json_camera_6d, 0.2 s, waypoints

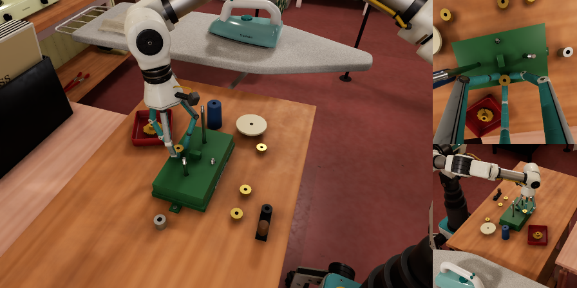R -96 11 752, 11 73 68, -87 40 -29, 23, tips 0 -18 199, 16 9 199, -15 9 198. Camera 598, -1 -71 -70
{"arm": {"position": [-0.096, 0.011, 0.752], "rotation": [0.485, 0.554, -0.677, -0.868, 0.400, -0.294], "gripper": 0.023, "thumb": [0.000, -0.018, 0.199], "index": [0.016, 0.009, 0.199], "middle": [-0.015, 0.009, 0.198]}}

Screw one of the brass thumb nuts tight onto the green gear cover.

{"arm": {"position": [-0.098, 0.004, 0.748], "rotation": [0.545, 0.524, -0.655, -0.832, 0.434, -0.345], "gripper": 0.025, "thumb": [0.000, -0.020, 0.199], "index": [0.017, 0.010, 0.199], "middle": [-0.015, 0.008, 0.199]}}
